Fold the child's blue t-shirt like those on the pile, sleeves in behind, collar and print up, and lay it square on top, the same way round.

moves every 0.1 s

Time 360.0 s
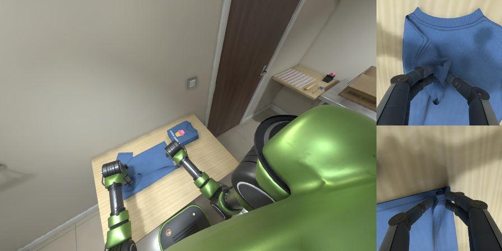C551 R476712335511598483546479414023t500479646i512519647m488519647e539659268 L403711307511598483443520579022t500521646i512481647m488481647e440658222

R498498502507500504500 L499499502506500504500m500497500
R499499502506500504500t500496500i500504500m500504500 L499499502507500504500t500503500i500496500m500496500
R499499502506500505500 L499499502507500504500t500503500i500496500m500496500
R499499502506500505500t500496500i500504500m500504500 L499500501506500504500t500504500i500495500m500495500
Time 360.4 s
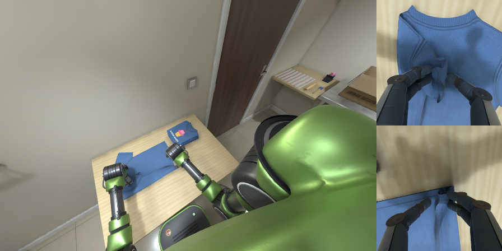C551 R476712337507599490547488412031t500475646i512523647m488523647e541659266 L402711308506599490442512581030t500524646i512477647m488477647e442659219

R499499502506500504500i500503500m500503500 L499499502506500504500
hold
hold
R500499500501500501500
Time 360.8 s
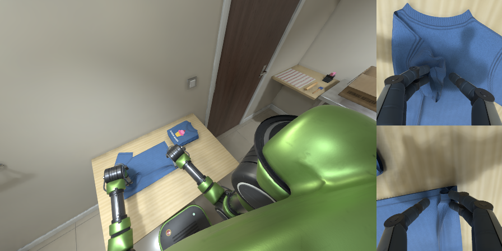C551 R475712337503600495547494412036t500473646i512526647m488526647e543659264 L402711309503600495442506581037t500527646i512474647m488473647e442659217

hold
hold
hold
R499500501 L498500502
R497500504501500500500 L496500506501500501500
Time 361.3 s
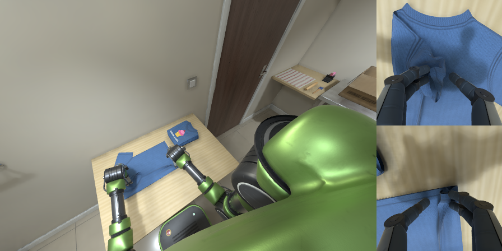C551 R475712338503600495547495412036t500473646i512526647m488526647e543659264 L402711309503600495442506581037t500527646i512473647m488473647e442659217

R495500506 L494500509
R495500508501500501500 L494500509
R495500508 L493500509501500501500
R496500507501500501500 L493500509
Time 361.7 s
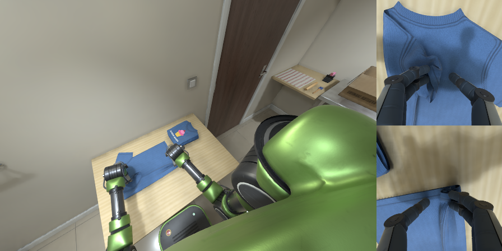C551 R473712340502600496547496412036t500473646i512526647m488526647e542659266 L400712312502600496442504581037t500527646i512473647m488473647e441659220

R495500507 L494500510
R495500507 L494500509501500500500
R495499507501500500500 L494500509
R495499507501500501500 L493499510501500501500
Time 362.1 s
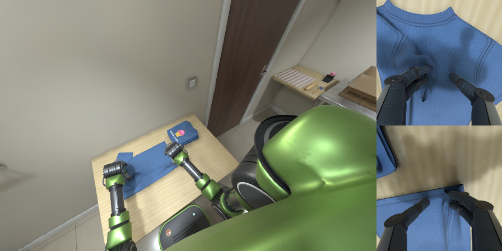C551 R471712343502600497547496412036t500473646i512526647m488526647e540659268 L397712315502600497442503581037t500527646i512473647m488473647e440658223

R495499507 L494500510501500501500
R496500507501500501500 L494500509
R496500507 L494500509501500501500
R495500507 L493500509501500501500
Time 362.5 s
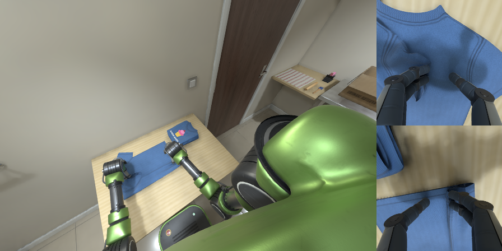C551 R470712345501600498547498412036t500473646i512526647m488526647e538659269 L395712319501600498442502581037t500527646i512473647m488473647e439658226

R495499507501500501500 L493500509
R495500507 L493499510
R495500507502500501500 L494499510501500500500
R495499507 L494498510502500501500
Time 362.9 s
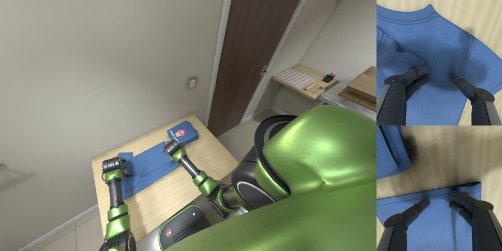C551 R468712348500600499547499412036t500473646i512526647m488526647e537659271 L393712322500600498442501581037t500527646i512473647m488473647e437657229

R495494508 L494494510
R494488509 L493489510
R493484511 L492484511500500500500
R493483511 L492483511
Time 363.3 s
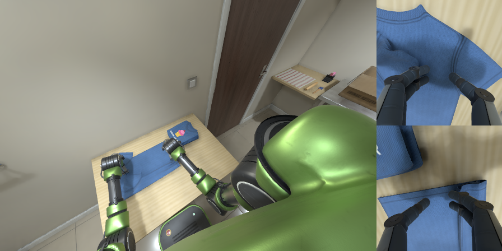C551 R466709351500600500547500412036t500473646i512526647m488526647e534659273 L390709326500600500442500581037t500527646i512473647m488473647e436656232

R492482512 L491482512
R493482511 L491482511
R492481511 L491482511
R493483510 L492483510
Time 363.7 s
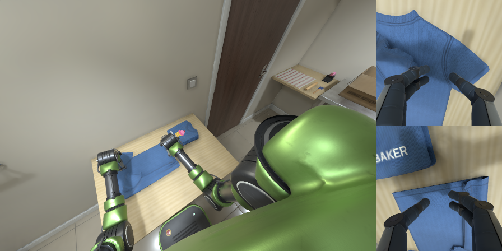C551 R463704355500600500547500412036t500473646i512526647m488526647e531658277 L387704330500600499442500581037t500527646i512473647m488473647e433655237

R495487507 L495487507
R498493504
hold
hold
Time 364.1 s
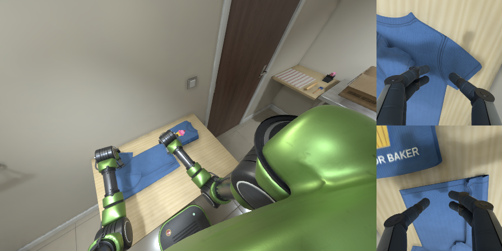C551 R462701357500600500547500412036t500473646i512526647m488526647e529658279 L386701332500600499442500581037t500527646i512473647m488473647e432654239

hold
hold
hold
R497502503 L497502504t500503500i500498500m500498500
R495504508 L494504508
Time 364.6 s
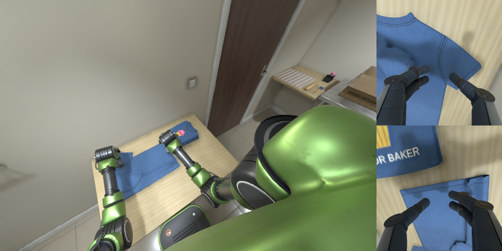C551 R461701358500600500547500412036t500473646i512526647m488526647e529658279 L385701332500600499442500581039t500529646i512473647m488472647e432654240

R492507513499500499500 L491507513i500498500m500498500
R490508516 L489508516499500499500
R488510519 L487510518
R487510520 L486510520499500499500
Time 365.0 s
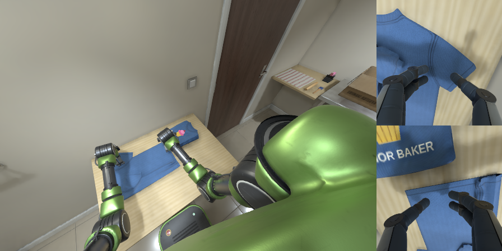C551 R458704363501600499547498412036t500473646i512526647m488526647e525656284 L381704338501600498441502581042t500530646i512471647m488471647e429651245

R487511521499500500500 L486511520
R487511520 L486510520499500500500
R487510520 L486510520
R488510519500500500500 L487509519499500500500
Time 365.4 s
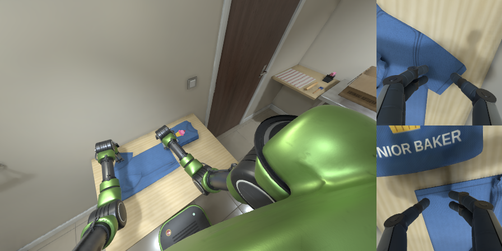C552 R454708370501600497547497412036t500473646i512526647m488526647e520654290 L377708345501600497442503581042t500530646i512471647m488471647e425647253

R489509517 L489509517
R491507514500500499500 L491507513500500499500
R495505508 L494505508
R498505503500500500500 L497504503
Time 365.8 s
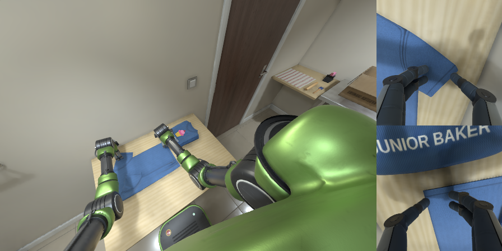C552 R451711374502600497547497412036t500473646i512526647m488526647e516651295 L374711349502600496442504581042t500530646i512471647m488471647e421642259

R500505500 L499505500
R501506499 L501506499
R501506499 L501506499
R500507499 L501506500
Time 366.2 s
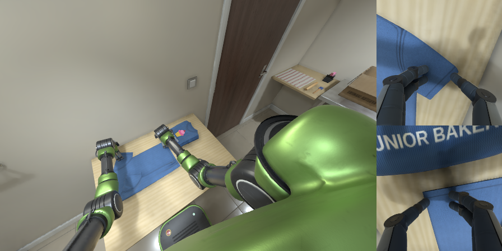C552 R451713375501600497547497412036t500473646i512526647m488526647e515651295 L374713349502600497442504581042t500530646i512471647m488471647e421642260

R500507500 L500507499
R500507499 L500507499
R501506499 L500506499
R501505499 L501504499
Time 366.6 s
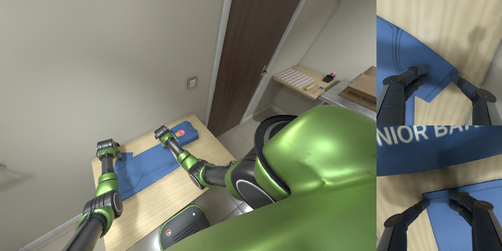C552 R450715375501600497547497412036t500473646i512526647m488526647e515651296 L373715349502600497442504581041t500529646i512471647m488471647e420641260

L501503498t500501500
Rt500499500 L501503498
L501503498499500500500
Lt500501500
hold
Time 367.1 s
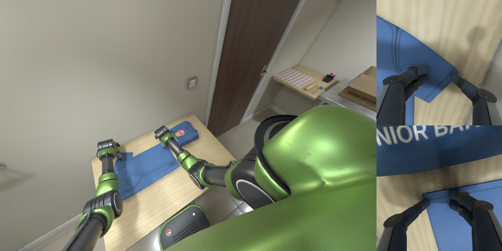C551 R450715375501600498547497412036t500473645i512526647m488526647e515651296 L373715350502600497442503581041t500530645i512471647m488471647e420641261

hold
R501502498t500502499i500498499m500498499 Lt500497499i500503499m500503499
R502502497t500507498i500494498m500494498 L502502497t500490498i500508498m500508498
Rt500514496i500489497m500489497 L503502496t500480494i500515496m500516496
R503502496t500521492i500484495m500483495 L503502495t500472489i500522493m500522493
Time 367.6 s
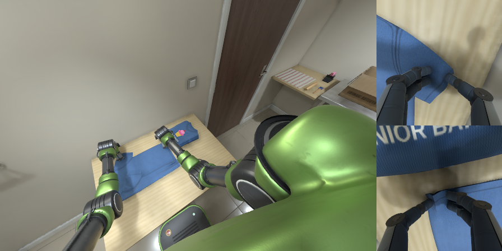C552 R451716374501600497547497412018t500483642i512519644m488519645e515651295 L374716349502600497442504581016t500515641i512482644m488482644e421641260

R502501496t500524489i500480493m500479493 L503500495t500476489i500520493m500521493
R502500496t500517493i500484495m500484495 L503499496t500488496i500512497m500512497
R502499497499500500500t500506499i500492499m500492499 L503499496t500499502i500504501m500505500
R502499497t500503501i500495500m500495500 L503499496499500499500t500503504i500501502m500501502
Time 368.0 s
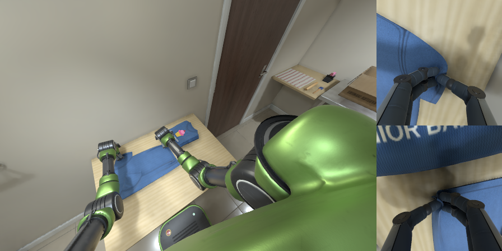C551 R451716373502600497547496412000t500494639i512509643m488509643e516652295 L375716348502600496442504581000t500505639i512491643m488492643e421642259

R502499497t500501502i500497501m500497500 Lt500504504i500499502m500499502
R502500497t500500502i500498500m500498500 L502499497t500504503
R502500497499500499500t500499502i500499500m500499500 L502500497t500504503i500497502m500497502
R502500497i500499500 L503500496499500500500t500508504i500495503m500495503
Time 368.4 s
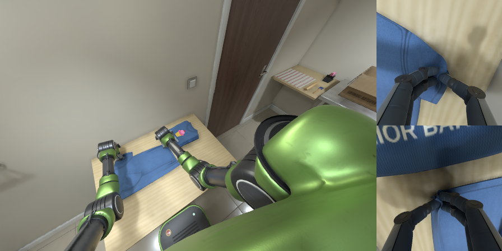C552 R452716373502600496547495412000t500493642i512509644m488509644e516652294 L375716347503600496442505581002t500509643i512490645m488490645e421643259

R502500497t500499501 L503500496t500508504m500495502
R502501497t500501500m500498500 L503501496499500499500t500506503m500497502
R502501497499500499500t500506497i500494498m500494498 L502502496499500499500t500498500i500503499m500503499
R502501497t500512494i500490496m500490496 L502502496t500490496i500509497m500509497
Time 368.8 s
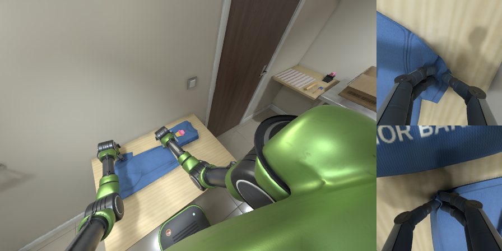C551 R452716372503600495547494412000t500493642i512508644m488508644e516652295 L375715347503600495442506581006t500512644i512488646m488489646e421643259

R502501497498500499500t500518490i500485493m500485493 L503502496498500499500t500481491i500516493m500516493
R502500497t500520488i500483492m500483492 L503501496t500477487i500519491m500520491
R502500497t500521487i500482491m500482491 L502500497499500499500t500479487i500518491m500519491
R502501497499500500500t500522487 L502500498499500499500t500479487i500519491m500519491
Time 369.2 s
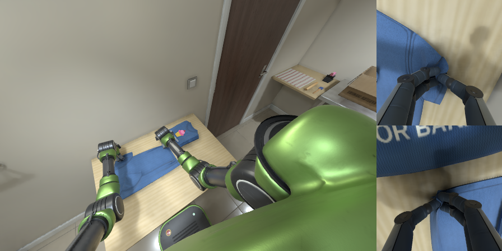C552 R452716371503600494547493412000t500494641i512507644m488507644e516652294 L376716345504600493442508581000t500505642i512494644m488495644e422643258

R501501498 Lt500478486m500518490
Li500519490m500518490
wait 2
R501498499 L501497498
R501497498 L502494497
